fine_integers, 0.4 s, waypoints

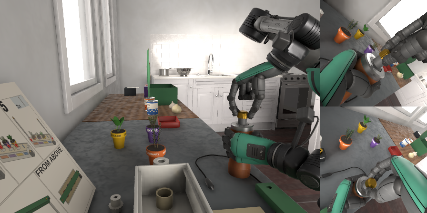R 432 -101 175, 6 -3 -100, 65 -76 6, 21, tips 15 30 125, 24 66 126, 7 66 126, -10 41 66, -21 39 60. L 427 -145 107, -17 -98 -4, -99 17 1, 8, tips 15 -34 122, 21 -61 123, 4 -53 123, -12 -59 122, -27 -65 109. Base. Camera 679 413 299, -5 -98 -20, -100 6 -1
43217,-10147,17481,28996,10679,644,2089,1516,3001,12504,2408,6566,12592,665,6614,12616,-985,4062,6551,-2145,3925,5954,42717,-14519,10660,11095,-13091,10638,848,1530,-3353,12215,2109,-6058,12338,417,-5344,12251,-1240,-5878,12184,-2734,-6521,10868,0,0,0

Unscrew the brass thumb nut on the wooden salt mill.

43262,-10232,17510,26019,16707,622,408,1585,4398,12013,2263,5609,12340,562,5729,12291,-981,4059,6037,-2043,3977,5575,42748,-14504,10437,11106,-12988,10581,0,1451,-4904,11798,2050,-5425,12215,416,-5336,12252,-1239,-5932,12180,-2799,-6289,10845,4,-5,1
